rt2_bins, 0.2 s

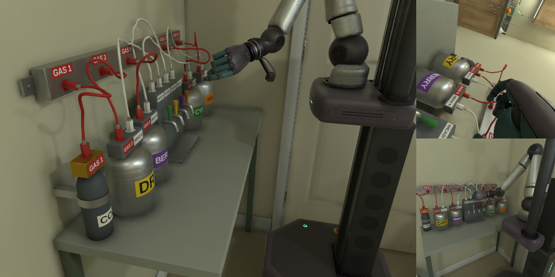R 467 207 299, 92 12 -37, -12 99 1, 41, tips 15 8 117, 15 85 118, 6 43 74, -10 40 66, -22 39 60. Base. Camera 250 1084 508, 22 -88 -41, -97 -24 0

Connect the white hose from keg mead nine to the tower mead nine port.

0 126 129 129 128 131 128 146 128 128 128 128 128 128 128 128 128 128 128 128 128 128 128 128 128 128
